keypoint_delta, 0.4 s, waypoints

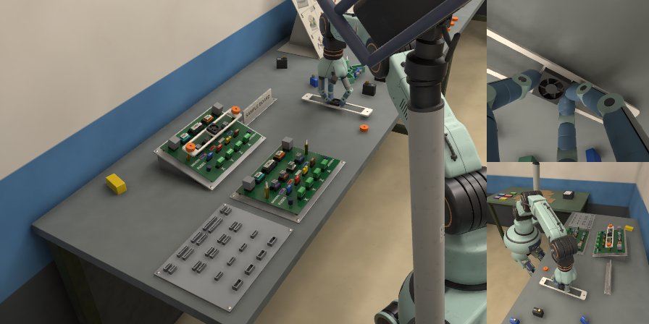R 236 796 1425, 0 100 1, -82 -1 57, 18, tips 0 -40 146, 5 2 147, -6 2 147. Base. Camera 820, -3 59 81, 100 6 0

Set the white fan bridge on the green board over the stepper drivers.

R495467489506501497493501501t500515496i479489485m521489485 B500500500
